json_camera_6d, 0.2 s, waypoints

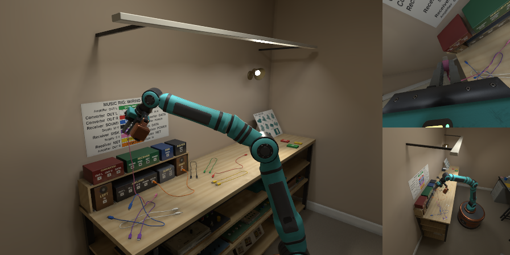R -319 17 1183, -64 69 35, 73 39 56, 15. Camera 733, -1 -97 -24
{"arm": {"position": [-0.319, 0.017, 1.183], "rotation": [-0.243, -0.613, 0.751, 0.731, 0.393, 0.557], "gripper": 0.015}}

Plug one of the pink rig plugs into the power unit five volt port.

{"arm": {"position": [-0.319, -0.062, 1.156], "rotation": [-0.187, -0.802, 0.568, 0.533, 0.403, 0.744], "gripper": 0.000}}
